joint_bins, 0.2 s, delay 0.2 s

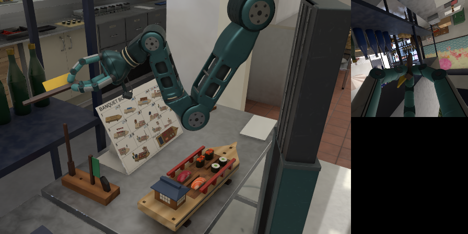R joints -22 21 140 -18 -111 -56, 533 186 496, 78 57 -27, -27 69 67, 9, tips 0 -13 151, 11 6 152, -11 6 152. Torso joints 843. Base. Camera 165 970 831, 11 -88 -46, -99 -13 2

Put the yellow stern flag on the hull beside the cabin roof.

118 115 129 109 133 78 0 128 128 128 128 129 128 128 127 127 128 128 128 128
